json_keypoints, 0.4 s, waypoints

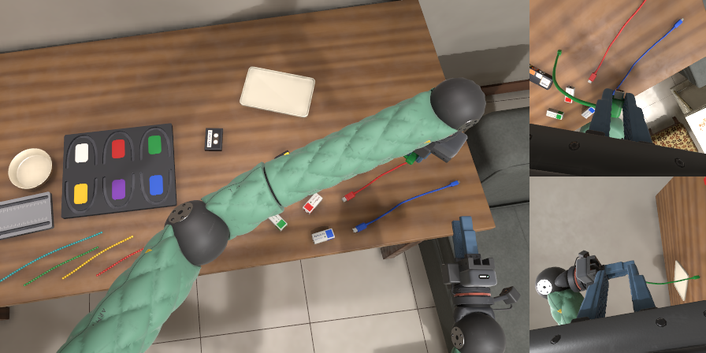R 954 -42 272, 77 64 0, 0 0 -100, 26. L 1031 112 255, -1 0 -100, 4 -100 0, 15. Camera 558 119 1107, 25 22 -94, 65 -76 -1
{"right": {"points": [861.6, -119.0, 272.1, 953.7, -42.1, 295.1, 953.6, -42.0, 249.1]}, "left": {"points": [1032.1, 111.7, 374.7, 1032.0, 94.3, 254.7, 1030.5, 129.2, 254.7]}}

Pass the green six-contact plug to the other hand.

{"right": {"points": [869.8, -112.5, 272.3, 961.8, -35.5, 295.2, 961.7, -35.4, 249.3]}, "left": {"points": [1039.2, 74.6, 384.2, 1041.4, 64.8, 264.2, 1034.6, 83.6, 264.2]}}
